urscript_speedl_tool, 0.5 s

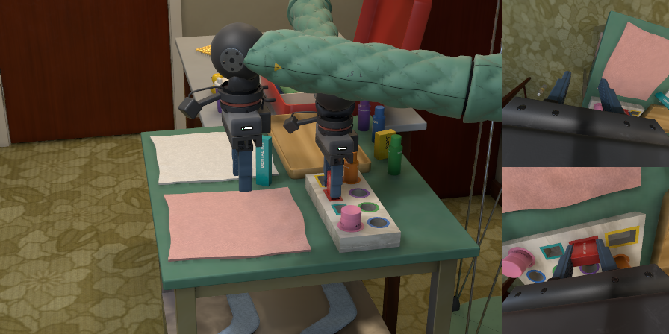R 154 753 1493, 0 100 0, -18 0 98, 38. L -21 592 1213, 0 100 0, -17 0 98, 50. Camera 805, 0 43 90, 100 1 0

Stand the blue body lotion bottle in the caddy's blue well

speedl(in_tool([0.001, 0.000, -0.012, 0.00, 0.00, 0.00]), a=5) # right
rq_move(139) # right
speedl(in_tool([0.000, 0.000, 0.000, 0.00, 0.00, 0.00]), a=5) # left
rq_move(140) # left
